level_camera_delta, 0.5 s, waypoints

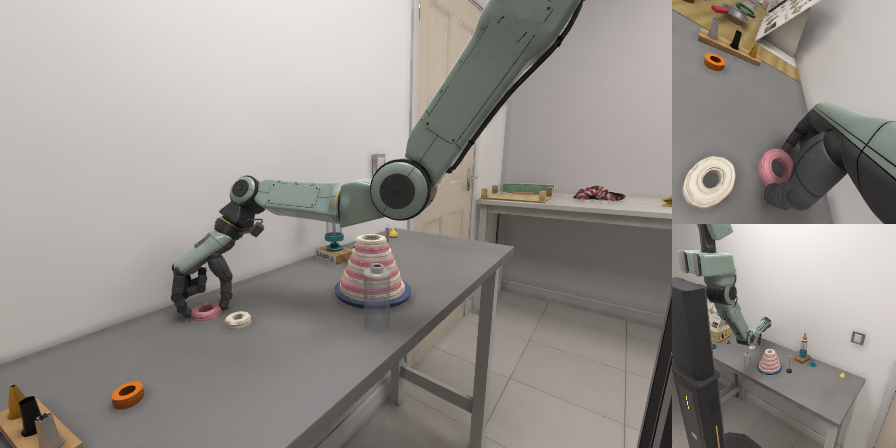R -295 311 619, -1 100 -1, -90 -1 -44, 36, tips 19 15 148, 19 87 150, 8 52 82, -13 50 73. Camera 329, -1 22 98, 100 3 0

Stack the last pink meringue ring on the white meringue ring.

R500497500500500501484t500509499i501495500m500500501r500500500
